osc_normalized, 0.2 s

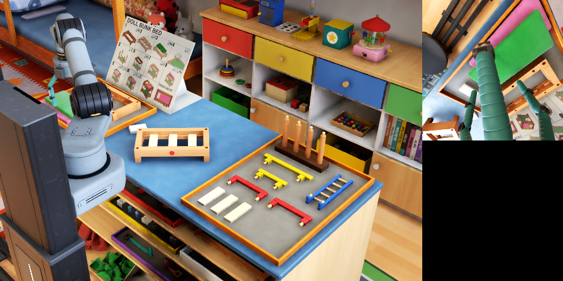R 382 546 67, 0 0 -100, 5 100 0, 128. Base. Camera -579 -1087 1106, 61 57 -55, 69 -73 1

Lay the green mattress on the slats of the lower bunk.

[0.013, -0.004, -0.085, 0.000, -0.001, -0.011, -0.99, 0.000, 0.000, 0.000]
